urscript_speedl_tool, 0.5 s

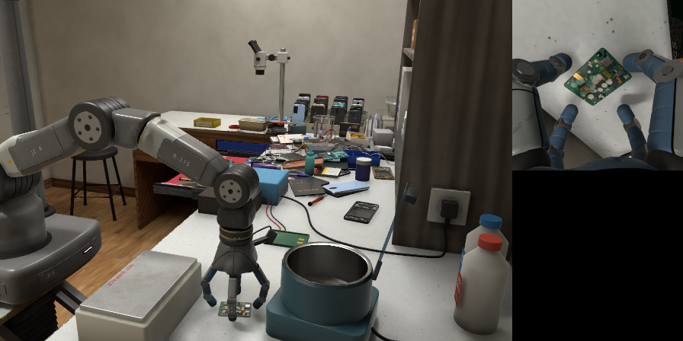R -33 468 698, -2 100 0, -5 0 -100, 67, tips 0 -40 123, 40 0 123, 0 40 123, -40 0 123. Camera 487, 0 29 96, 100 -2 0

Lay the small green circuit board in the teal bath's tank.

speedl(in_tool([0.001, 0.000, 0.015, 0.00, 0.00, 0.00]), a=5)
rq_move(122)
set_thumb([0.000, 0.005, 0.000])
set_index([-0.003, 0.000, 0.002])
set_middle([0.000, -0.006, 0.000])
set_ring([0.006, 0.000, 0.000])
